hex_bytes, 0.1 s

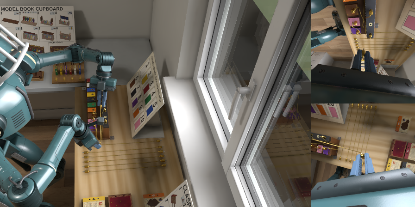R -144 1139 919, 39 88 27, 56 1 -83, 10. L -152 1138 1157, -5 91 -42, 99 -1 -14, 10. Base. Camera 1349, 6 69 72, 100 -8 0

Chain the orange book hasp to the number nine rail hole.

7F87A08797F383E7FEFFB8787FE83383174485EFFC800800800
